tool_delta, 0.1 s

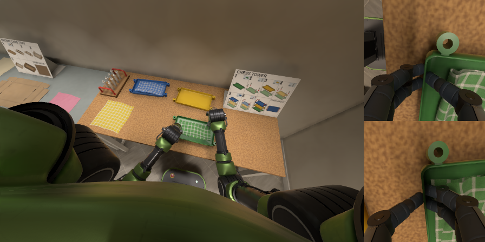R 200 787 393, 0 100 0, -23 0 -97, 0, tips 0 -8 145, 12 7 146, -12 7 146. L -38 786 283, 0 100 0, 23 0 97, 0, tips 0 8 144, 12 -7 147, -12 -7 147. Base. Camera 845, 0 89 46, 100 0 0

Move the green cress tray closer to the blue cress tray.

R500500497500500500501t500517490i500487494m500487494 L498500496500500500501t500484492i500515492m500515493 B505520500
